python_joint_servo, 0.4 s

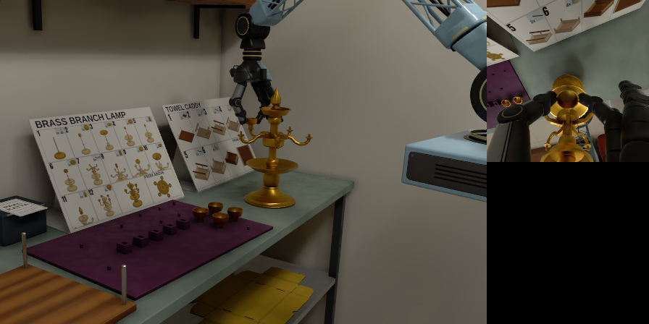R joints -3 41 -7 83 6 59 94, 809 -14 247, -6 1 -100, -17 -99 -1, 36, tips 0 -31 175, 30 100 175, 0 28 178, -30 94 177. Torso joints 559. Camera -275 1194 476, 66 -72 -23, -73 -68 5
arm.servo_j([-0.052, 0.717, -0.118, 1.456, 0.105, 1.031, 1.643])
arm.gripper.move(0.036)
arm.move_thumb(0.000, -0.031, 0.175)
arm.move_index(0.030, 0.100, 0.175)
arm.move_middle(0.000, 0.028, 0.178)
arm.move_ring(-0.030, 0.094, 0.177)
torso.move(0.559)

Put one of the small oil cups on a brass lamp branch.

arm.gripper.move(0.039)
arm.move_thumb(0.000, -0.034, 0.175)
arm.move_index(0.030, 0.099, 0.175)
arm.move_middle(0.000, 0.030, 0.178)
